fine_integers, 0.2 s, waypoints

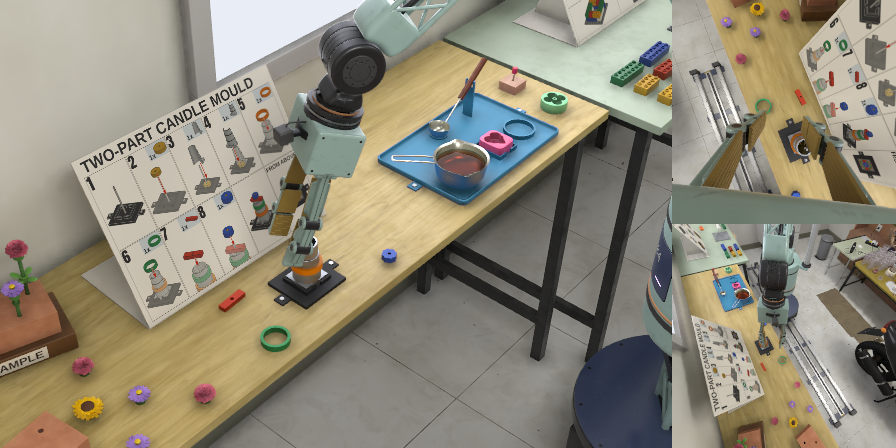R 845 307 164, 29 12 -95, 39 -92 0, 72. Camera 658 1598 1253, 6 -77 -63, -100 -8 0
84473,30718,16415,-29835,-6088,-4820,7157

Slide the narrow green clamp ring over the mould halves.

85510,35019,13215,-29752,-6092,-4942,7159
